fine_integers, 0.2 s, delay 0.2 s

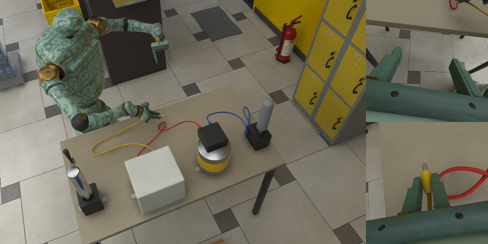R 589 -49 70, 64 49 -59, 61 -80 0, 17. L 471 319 171, 48 -66 -57, -81 -58 0, 78. Base. Camera 1220 -1109 1564, -25 56 -79, 93 37 -3
58917,-4945,7050,-24352,-8206,-12360,1659,47118,31860,17109,21934,-11283,11468,7775,0,0,0

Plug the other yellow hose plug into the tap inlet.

55168,-13966,9669,-26038,-5151,-13193,44,47107,31821,17122,21946,-11287,11461,7775,20,-11,0
